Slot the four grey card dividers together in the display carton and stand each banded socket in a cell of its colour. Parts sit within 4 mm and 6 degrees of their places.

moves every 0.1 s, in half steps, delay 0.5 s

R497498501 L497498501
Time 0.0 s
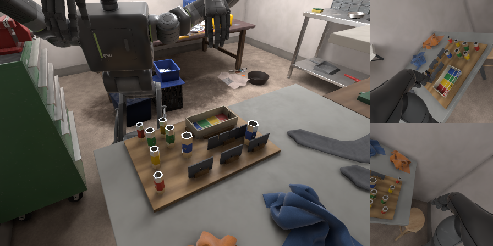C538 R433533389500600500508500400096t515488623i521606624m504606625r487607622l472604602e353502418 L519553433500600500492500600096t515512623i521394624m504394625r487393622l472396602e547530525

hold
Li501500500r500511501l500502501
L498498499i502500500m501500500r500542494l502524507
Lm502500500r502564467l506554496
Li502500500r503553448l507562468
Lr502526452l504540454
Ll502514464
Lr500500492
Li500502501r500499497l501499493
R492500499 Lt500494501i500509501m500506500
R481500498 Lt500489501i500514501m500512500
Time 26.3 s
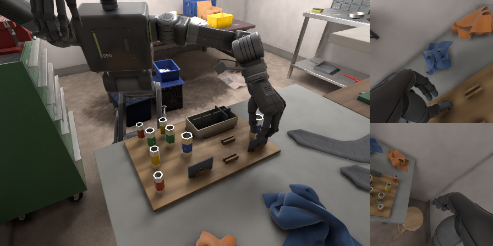C538 R428533388500600500508500400096t515488623i521606624m504606625r487607622l472604602e348503419 L547596360502600496454504589014t515467624i524439626m506439625r490460566l478461559e556566459

L497524501
L497532501
L499528502
L498518504
hold
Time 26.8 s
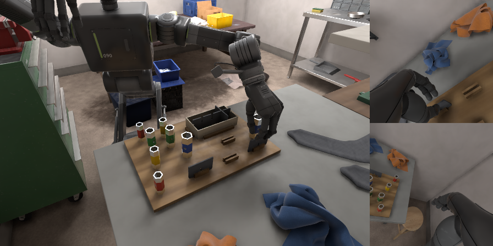C538 R428533388500600500508500400096t515488623i521606624m504606625r487607622l472604602e348503419 L548597361502600496454504589014t515467624i524439626m506439625r490460566l478461559e556567459

L497498501
hold
hold
Lt500495500i500506500m500505500
hold
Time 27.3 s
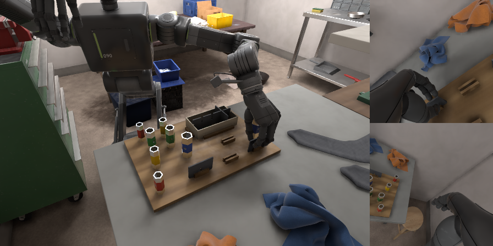C538 R428533388500600500508500400096t515488623i521606624m504606625r487607622l472604602e348503419 L548603361502600496454504589014t515467624i524439626m506439625r490460566l478461559e557568460

Lt500495500i500507500m500505500
Lt500495500i499507500m500506500
Lt500495500m500505500
Lt500497500i499503499m500505500
Lt500495498i499504498m500501499
Lt501490496i499505498m499502498r500500497l501500498
Lt501486494i499505498m499503497
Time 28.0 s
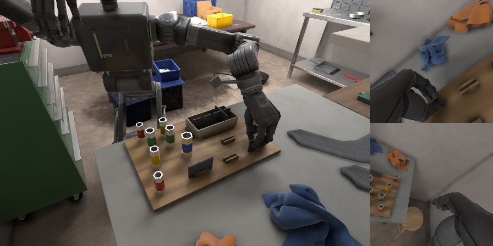C538 R428533388500600500508500400096t515488623i521606624m504606625r487607622l472604602e348503419 L548603361502600496454504589002t515462625i524445626m507445626r490460566l478461559e557568460

Li499504498r500500497l501499497
L498490504i499504498r500500497l501500497
L498478504t501488496i499504498r500500497
L499464502i499504498r500500497l500500498
L497452501
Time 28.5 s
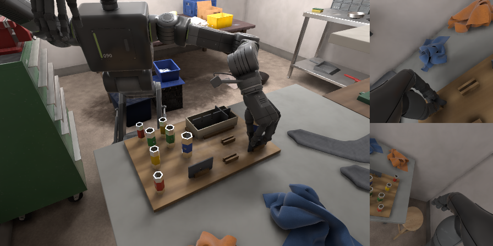C538 R428533388500600500508500400096t515488623i521606624m504606625r487607622l472604602e348503419 L548603360502600496454504589000t515462625i523449626m506447625r490460565l479461558e557568460

L497434501m500502499r500500497l500500498
L497412501
L492402507501508498500i500502499m500504498r500499497l500499498
L484408517500520500500
L477438527500530500500e507480514
